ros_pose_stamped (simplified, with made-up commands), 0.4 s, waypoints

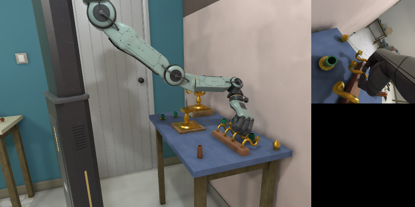R 551 -374 63, -31 12 -94, -37 -93 0, 0, tips 22 43 128, 25 65 130, 8 52 82, -13 48 73. Base. Camera -294 -857 470, 58 78 -25, 80 -60 -5
pose: {position: {x: 0.5511, y: -0.3743, z: 0.0629}, orientation: {x: -0.968, y: 0.185, z: 0.167, w: 0.030}}
gripper: {position: 0.0000}
thumb: {thumb_x: 0.0225, thumb_y: 0.0427, thumb_z: 0.1280}
index: {index_x: 0.0248, index_y: 0.0653, index_z: 0.1303}
middle: {middle_x: 0.0084, middle_y: 0.0518, middle_z: 0.0817}
ring: {ring_x: -0.0132, ring_y: 0.0483, ring_z: 0.0727}
base: {forward: 0.0000, left: 0.0000, turn_left: 0.000}

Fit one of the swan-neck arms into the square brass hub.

pose: {position: {x: 0.5510, y: -0.3567, z: 0.1039}, orientation: {x: -0.979, y: 0.113, z: 0.172, w: 0.016}}
gripper: {position: 0.0006}
thumb: {thumb_x: 0.0255, thumb_y: 0.0634, thumb_z: 0.1158}
index: {index_x: 0.0298, index_y: 0.0455, index_z: 0.1170}
middle: {middle_x: 0.0084, middle_y: 0.0519, middle_z: 0.0773}
ring: {ring_x: -0.0132, ring_y: 0.0496, ring_z: 0.0686}
